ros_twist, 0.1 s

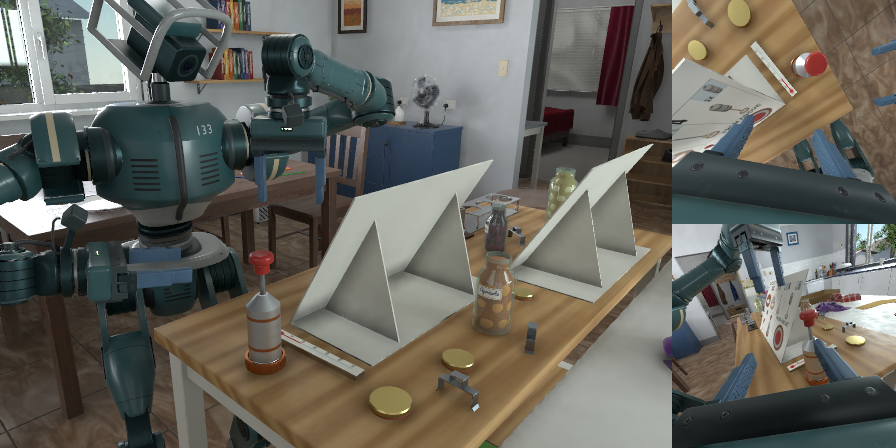R 461 -84 168, 6 99 -10, 100 -6 0, 80. L 465 99 252, 0 0 -100, -55 -83 0, 80. Base. Camera 1181 -225 457, -83 47 -31, 49 87 1

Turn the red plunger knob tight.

finished: true
